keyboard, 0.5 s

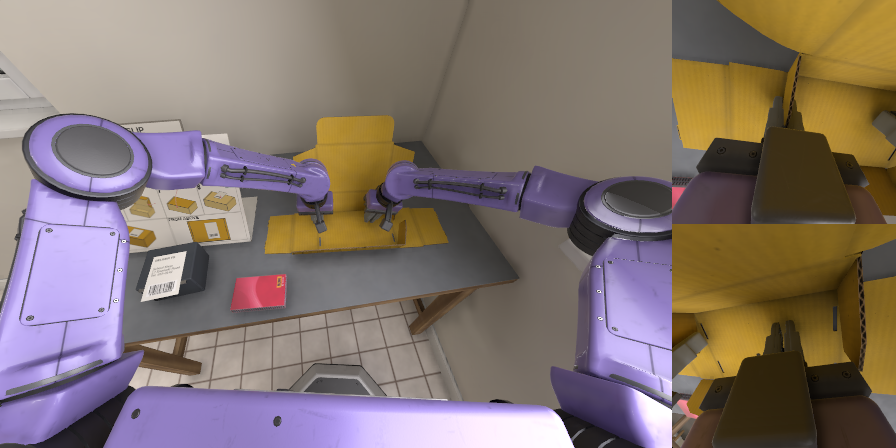R 107 545 458, -24 94 24, 97 23 8, 8. L -57 538 446, 0 97 25, 100 -1 4, 7. Base. Camera 565, 0 78 62, 100 0 0

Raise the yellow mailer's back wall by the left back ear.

R> d8 r54 s12 i6 l3 z18 L> d1 f14 s3 k1 q2 x1 B 0 0 0.1
